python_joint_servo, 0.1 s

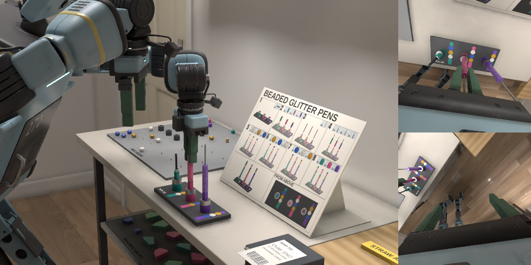R joints 142 57 -86 110 -67 109 -123, 424 -288 1134, 0 0 -100, 0 -100 0, 110. L joints 115 13 -87 88 89 -92 108, 501 4 936, 0 -1 -100, 54 -84 1, 14. Torso joints 408. Base. Camera 688 -1443 1454, -11 95 -30, 99 11 0
right.servo_j([2.484, 1.001, -1.496, 1.927, -1.168, 1.897, -2.139])
right.gripper.move(0.110)
left.servo_j([2.010, 0.218, -1.527, 1.531, 1.551, -1.601, 1.878])
left.gripper.move(0.014)
torso.move(0.408)
base.move(0.000, 0.000, 0.000)

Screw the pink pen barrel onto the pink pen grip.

right.servo_j([2.483, 1.000, -1.497, 1.926, -1.169, 1.896, -2.140])
left.servo_j([2.011, 0.219, -1.533, 1.535, 1.548, -1.595, 1.402])
left.gripper.move(0.011)
